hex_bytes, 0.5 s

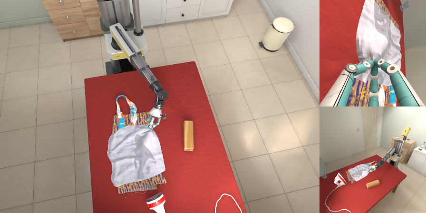R -44 1540 602, -30 60 -74, -92 -40 6, 0, tips 0 -6 146, 7 5 149, -5 8 145. Camera 1603, 1 89 45, 100 -1 0

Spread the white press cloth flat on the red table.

7E78227A97FB8577D9FD3800800800800800800800800800
